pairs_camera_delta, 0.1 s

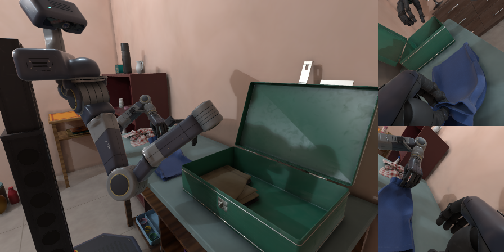R 14 44 766, -3 72 69, -13 -69 71, 41, tips 15 19 124, 21 75 126, 4 75 125, -13 75 122, -28 77 110. L -165 66 1087, 16 98 11, -58 0 82, 0, tips 17 -44 122, 22 -58 126, 4 -57 125, -12 -52 122, -28 -54 109. Base. Camera 450, -3 -96 -28

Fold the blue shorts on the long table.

R: position x=+0 y=+0 z=+0 grip=+1 thumb thumb_x=+0 thumb_y=+0 thumb_z=+0 index index_x=+0 index_y=+0 index_z=+0 middle middle_x=+0 middle_y=+0 middle_z=+0 ring ring_x=+0 ring_y=+0 ring_z=+0 little little_x=+0 little_y=+0 little_z=+0 | L: position x=+1 y=-9 z=-7 rotation rx=+0.0 ry=-0.5 rz=-0.1 thumb thumb_x=+2 thumb_y=-21 thumb_z=-10 index index_x=-2 index_y=+17 index_z=-7 middle middle_x=+1 middle_y=+8 middle_z=-3 ring ring_x=+0 ring_y=+0 ring_z=+0 little little_x=+1 little_y=+1 little_z=+0 | base forward=+0 left=+0 turn_left=+0.0
